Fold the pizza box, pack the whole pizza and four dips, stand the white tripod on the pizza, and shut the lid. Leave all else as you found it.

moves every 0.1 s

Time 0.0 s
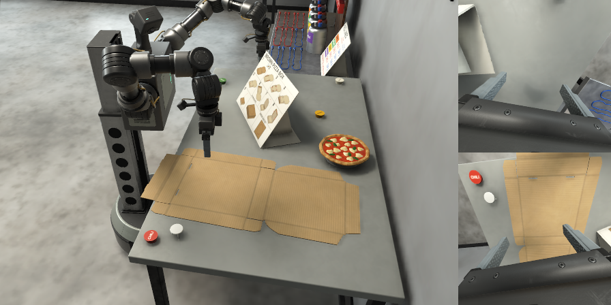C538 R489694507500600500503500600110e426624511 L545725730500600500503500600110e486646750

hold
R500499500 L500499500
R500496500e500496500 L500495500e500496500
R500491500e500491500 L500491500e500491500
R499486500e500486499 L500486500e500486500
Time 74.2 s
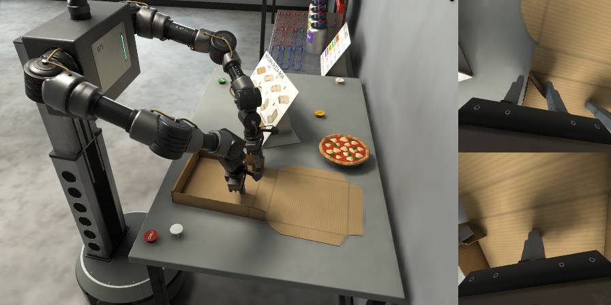C538 R519756514519596521479525405000e467655465 L536749549522597495476500403043e500647598

L497501503500500501474
L502501505
L504501506500500500471
L503501503
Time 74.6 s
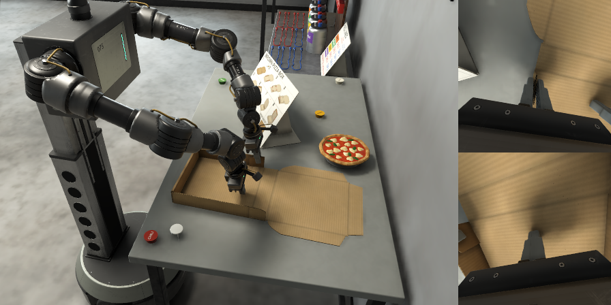C538 R519756514519596521479525405000e467655465 L536749552522597495476500403007e500646601

L502501499
L502501499
L502501499499501500519
hold
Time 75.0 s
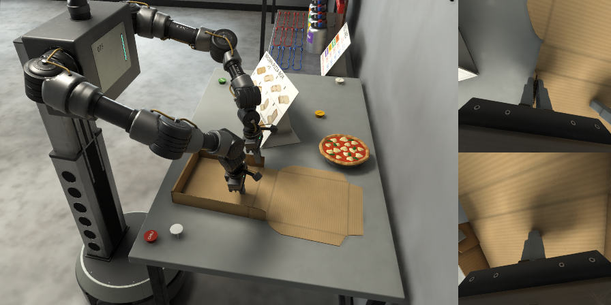C538 R519756514519596521479525405000e467655465 L536749551522597494476500403012e500646601

hold
hold
L501501500500500500525
L501501497
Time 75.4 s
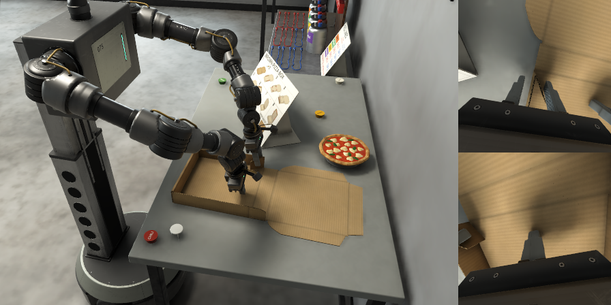C538 R519756514519596521479525406000e467655465 L536749551522597494475500403047e500646601

L500501494501500500527
L499501492
R499507500 L499501492500500501508
R499500500499501500500 L499501492
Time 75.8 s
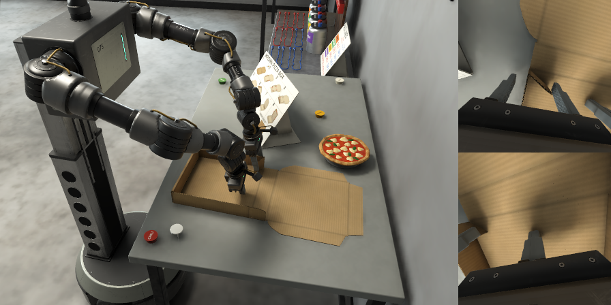C538 R519756514519596521479525406000e467655465 L536749548522597495475500403073e500647598

R500490498499501500540 L498503493500500500503
R501477493496501498540 L495511494
R503466486493501496540 L492518496
R505463476490502495530 L493518497
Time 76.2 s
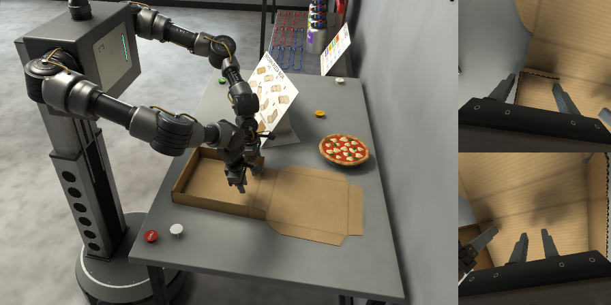C538 R520745509523596514478519404035e468649461 L534754546522597495475500403076e498650596

R509464467488503494500 L498513499
R514474458489502494500 L500512500
R516486450491501493500 L500512501
R518494445492501492500 L500512501
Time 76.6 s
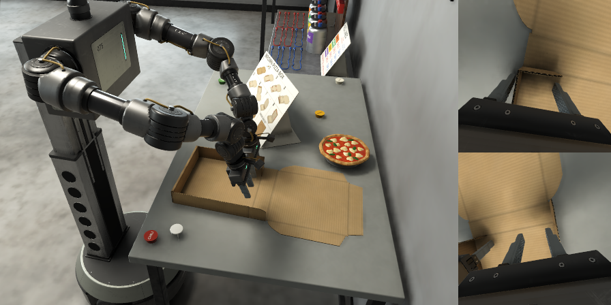C538 R525735491533594499477507403043e468640454 L533756546522597493475498403076e497652595

R521497443493501492500e491492477
R521498443493501492500e491494479
R520498447494501492500e490496479
R513499466496500495500
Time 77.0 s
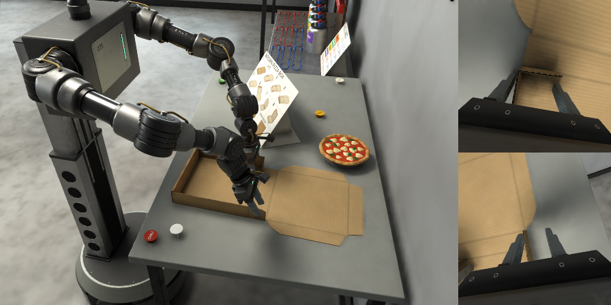C538 R533734469544589490476501403043e464637444 L533756546522597492475498403076e498652596

R506500486
hold
hold
R502502500
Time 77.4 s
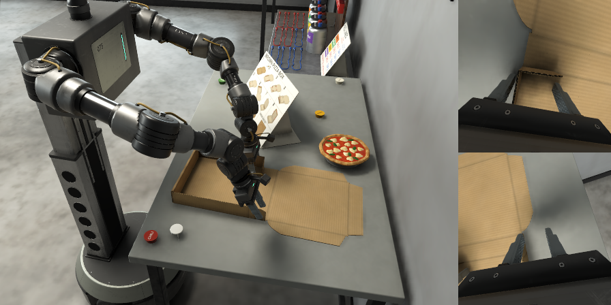C538 R534733468545589489476500403043e463637443 L533756546522597492475498403076e498652596

hold
R502503499
R503504499
hold
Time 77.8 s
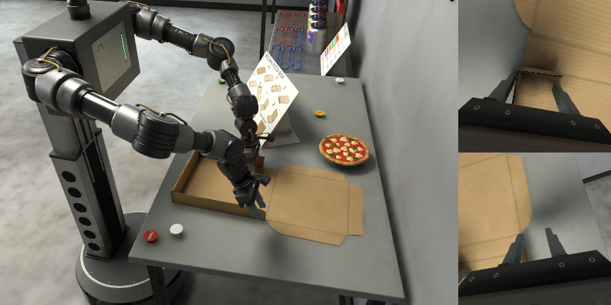C538 R534734468544589490476500403043e463637443 L533756546522597492475498403076e498652596

hold
R503504500
R503516500
R503528501
